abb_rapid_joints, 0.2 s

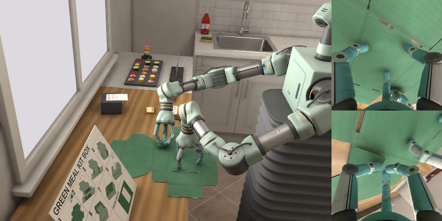R joints 63 18 -67 60 112 -84 -35, 597 -29 917, -1 53 -85, -3 85 53, 7, tips 0 -21 142, 6 2 138, -6 2 138. L joints 54 14 -63 87 100 -129 -12, 496 56 896, 0 1 -100, 48 88 1, 85, tips 0 50 147, 46 -25 146, -42 -25 145. Torso joints 468. Base. Camera 535 1204 1765, 4 -88 -48, -100 -8 5
T_ROB_R: MoveAbsJ [62.7,17.8,-66.7,60.0,111.8,-83.6,-35.4], vmax, fine, tool0;
T_ROB_R: g_MoveTo 6.5;
T_ROB_R: Set_thumb [0.0,-21.5,141.6];
T_ROB_R: Set_index [5.8,1.6,138.4];
T_ROB_R: Set_middle [-6.0,1.8,138.4];
T_ROB_L: MoveAbsJ [54.2,14.3,-63.3,87.3,99.8,-128.8,-11.8], vmax, fine, tool0;
T_ROB_L: g_MoveTo 84.9;
T_ROB_L: Set_thumb [0.0,50.2,146.8];
T_ROB_L: Set_index [46.1,-25.3,145.7];
T_ROB_L: Set_middle [-41.5,-25.2,144.9];
Set_torso [467.5];
Set_base [0.0,0.0,0.0];

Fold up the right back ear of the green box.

T_ROB_R: MoveAbsJ [63.3,18.1,-67.5,60.6,111.1,-84.2,-34.2], vmax, fine, tool0;
T_ROB_R: g_MoveTo 0.0;
T_ROB_R: Set_thumb [0.0,-12.5,139.6];
T_ROB_R: Set_index [-3.2,-2.4,134.4];
T_ROB_R: Set_middle [3.0,-2.2,134.4];
T_ROB_L: MoveAbsJ [52.6,13.4,-64.3,85.2,96.7,-128.3,-12.5], vmax, fine, tool0;
T_ROB_L: g_MoveTo 88.8;
T_ROB_L: Set_thumb [0.0,51.0,146.9];
T_ROB_L: Set_index [42.9,-26.2,147.7];
T_ROB_L: Set_middle [-48.7,-29.1,147.8];
Set_base [0.2,0.0,0.0];
